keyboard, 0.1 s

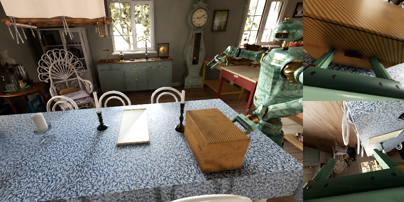R 552 324 1371, -76 64 5, -6 1 -100, 109. L 458 556 687, -83 55 -9, -11 -1 99, 100. Base. Camera 683, -1 44 90, 100 3 0

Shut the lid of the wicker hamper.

L> d5 r4 w1 z10
